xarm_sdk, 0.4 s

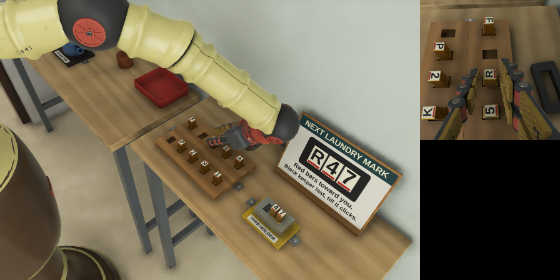R 661 -120 61, -17 68 -72, 97 25 1, 28. Camera 330 -718 801, 31 60 -74, 89 -46 0
arm.set_servo_cartesian([660.7, -119.8, 60.8, 179.3, -44.1, 105.0])
arm.set_gripper_position(181)

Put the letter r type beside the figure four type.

arm.set_servo_cartesian([661.1, -120.0, 59.4, 179.2, -44.0, 105.0])
arm.set_gripper_position(59)
